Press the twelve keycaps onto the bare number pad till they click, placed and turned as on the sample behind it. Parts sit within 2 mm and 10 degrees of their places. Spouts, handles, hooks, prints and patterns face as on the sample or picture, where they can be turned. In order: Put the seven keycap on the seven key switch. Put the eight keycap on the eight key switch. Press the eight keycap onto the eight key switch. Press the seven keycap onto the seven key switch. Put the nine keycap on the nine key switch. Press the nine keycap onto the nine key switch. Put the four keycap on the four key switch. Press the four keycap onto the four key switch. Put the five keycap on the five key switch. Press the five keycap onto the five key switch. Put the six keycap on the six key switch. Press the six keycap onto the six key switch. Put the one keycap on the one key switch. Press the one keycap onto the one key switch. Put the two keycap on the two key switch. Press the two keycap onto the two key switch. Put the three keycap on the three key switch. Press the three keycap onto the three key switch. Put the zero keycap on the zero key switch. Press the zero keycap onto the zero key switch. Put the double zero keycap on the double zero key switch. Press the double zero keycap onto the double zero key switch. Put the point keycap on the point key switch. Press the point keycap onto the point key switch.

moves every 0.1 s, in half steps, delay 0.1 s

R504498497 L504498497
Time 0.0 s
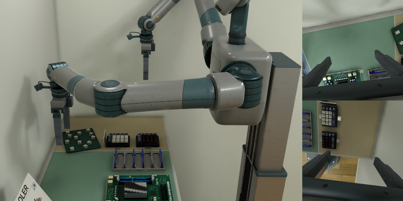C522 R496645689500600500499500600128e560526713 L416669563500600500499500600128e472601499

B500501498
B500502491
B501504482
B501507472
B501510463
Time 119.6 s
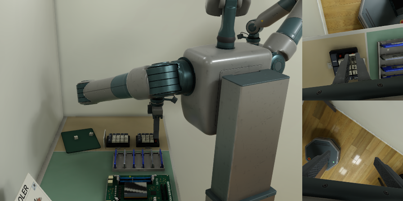C522 R630645685500600500589500546128e680526639 L511710641500600500505500400018e437636600

hold
hold
L499508497
L499516497
L499520497
L499516497
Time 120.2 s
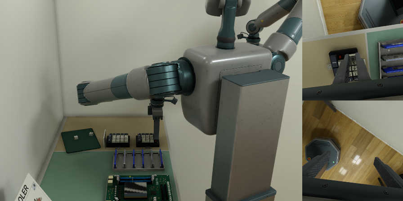C522 R630645685500600500589500546128e680526639 L511712641500600500505500400018e437637600

hold
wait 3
L500498496
hold
L498498495
hold
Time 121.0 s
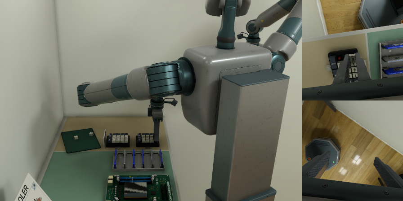C522 R630645685500600500589500546128e680526639 L511714641500600500505500400018e437638599

hold
hold
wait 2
L499500497500500500505
hold
hold
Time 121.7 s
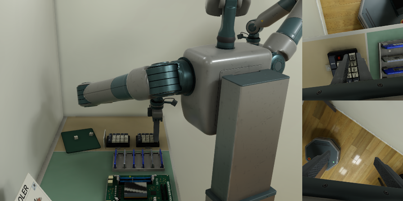C522 R630645685500600500589500546128e680526639 L511714641500600500505500400023e437638599

L501498498
L501496498
L500490500
L498488499
L498490499
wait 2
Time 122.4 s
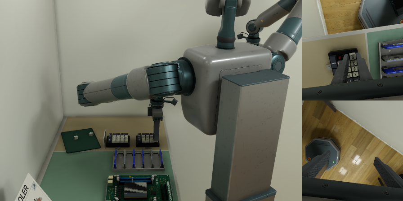C522 R630645685500600500589500546128e680526639 L511713641500600500505500400023e437638599

hold
hold
L499500497500500500477
L499502497
L499508497
L499516497
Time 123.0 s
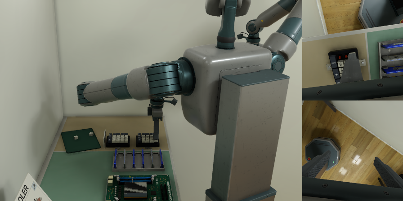C522 R630645685500600500589500546128e680526639 L511713641500600500505500400000e437638599

L499532497
L499544497
L499548497
L499548497500500500500
hold
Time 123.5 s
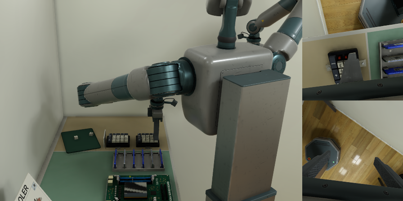C522 R630645684500600500589500546128e680526639 L511714641500600501505501400000e437638599

hold
hold
hold
L496510498
L489478499498500499528
L463458507500502500500
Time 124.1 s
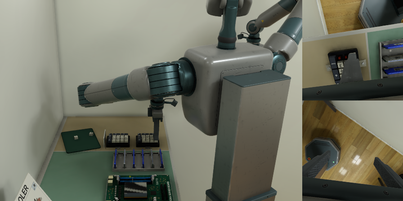C522 R630645685500600500589500546128e680526640 L511714641499600500504500400000e438639599

L435446515501506498500
L402442523503508499500
L378454527501510498500
L359470533500510500500
L349480540500510500500
